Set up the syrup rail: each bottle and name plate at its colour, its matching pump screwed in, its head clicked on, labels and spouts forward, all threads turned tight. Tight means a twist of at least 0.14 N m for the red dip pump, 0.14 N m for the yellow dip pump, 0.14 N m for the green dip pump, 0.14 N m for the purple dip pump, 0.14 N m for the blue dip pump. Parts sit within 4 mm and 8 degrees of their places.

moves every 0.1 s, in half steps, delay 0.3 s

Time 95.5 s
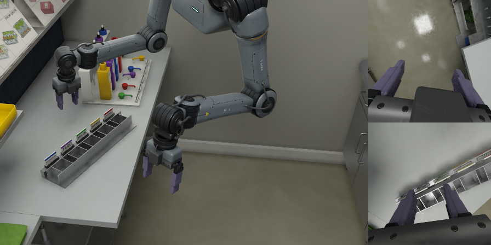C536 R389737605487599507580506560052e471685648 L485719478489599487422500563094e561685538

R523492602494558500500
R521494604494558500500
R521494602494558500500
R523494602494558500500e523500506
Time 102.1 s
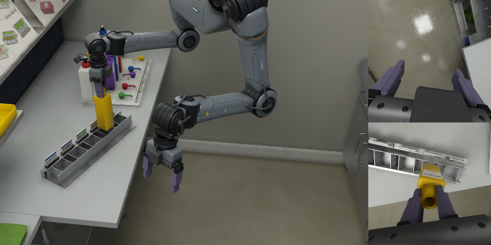C536 R420732616500600500514500599028e504685650 L486719478489599487422500563094e561685538

R498536499498500501500
R499546498
R500546500
R498538501
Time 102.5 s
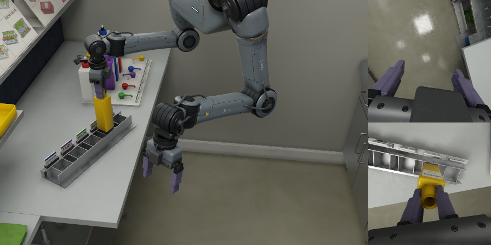C536 R420735616500600500514500599028e503685651 L485719478489599487422500563094e561685538

R498530501
R499522498
R500514500
hold
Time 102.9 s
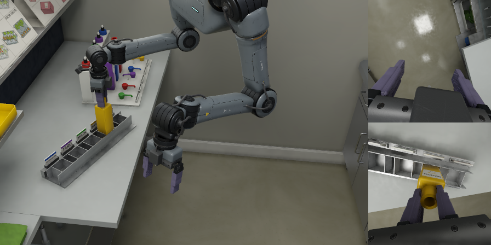C536 R420745616500600500514500599028e504685651 L486719478489599487422500563094e561685538

hold
hold
R500502500500500500520
hold
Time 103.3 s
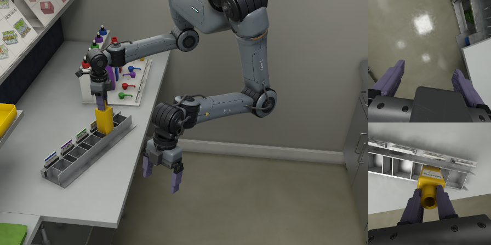C536 R420748616500600499514501599028e503685651 L485719478489598487422500563094e561685538

hold
R501502502
hold
hold
R500496500
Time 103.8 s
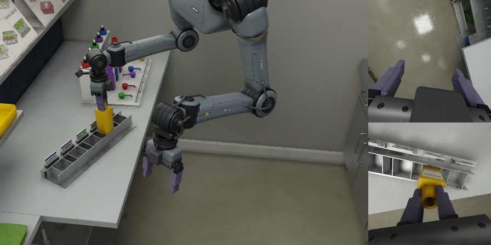C536 R420748616500600500514500599033e503685651 L485719478489599487422500563094e561685538

R500476500
R500456500500502500500
R499454504500516500500
R498462515500532500504
